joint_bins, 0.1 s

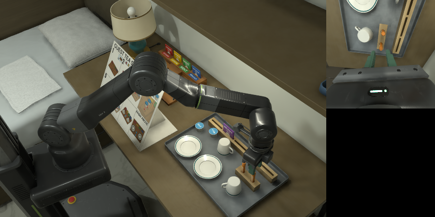R joints 29 62 43 0 75 37, 637 -393 127, 0 0 -100, 91 41 0, 30. Torso joints 451. Base. Camera 187 -904 1126, 20 66 -72, 92 -38 -10

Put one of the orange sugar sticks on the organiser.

128 128 128 128 128 128 70 128 128 128 128
